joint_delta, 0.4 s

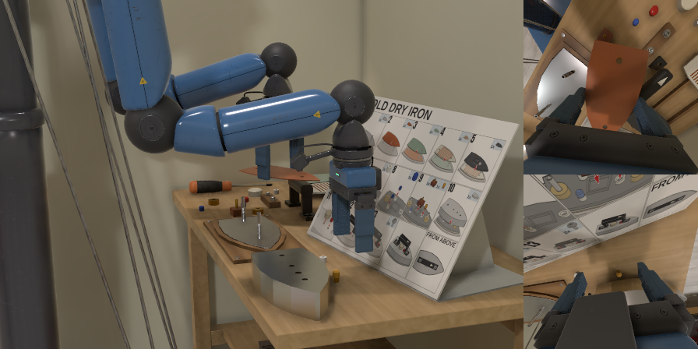R joints 14 -1 102 0 -101 -14, 420 -300 872, 0 0 -100, 0 -100 0, 94. L joints -22 0 107 0 -108 -37, 407 82 909, 0 0 -100, 86 51 0, 87. Torso joints 772. Base. Camera -77 -1615 1296, 25 94 -22, 97 -26 -3

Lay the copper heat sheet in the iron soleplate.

R500500500500500500500 L393477514505503443490 B500500500
